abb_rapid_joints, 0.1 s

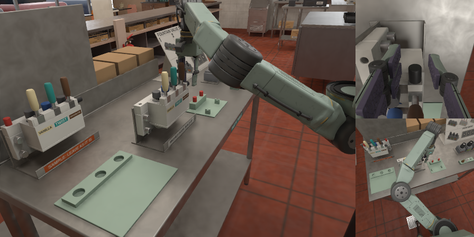R joints -44 121 80 84 63 105 -141, 735 -17 165, -1 8 -100, -99 -11 0, 36. Torso joints 618. Base. Camera 236 731 481, 53 -71 -47, -81 -58 -3
MoveAbsJ [-44.3,120.8,80.1,83.6,62.9,105.4,-141.1], vmax, fine, tool0;
g_MoveTo 36.1;
Set_torso [617.6];
Set_base [0.0,0.0,0.0];

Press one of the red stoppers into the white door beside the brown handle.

MoveAbsJ [-40.8,121.2,81.1,82.4,62.5,105.2,-143.0], vmax, fine, tool0;
Set_base [-0.1,0.0,0.0];
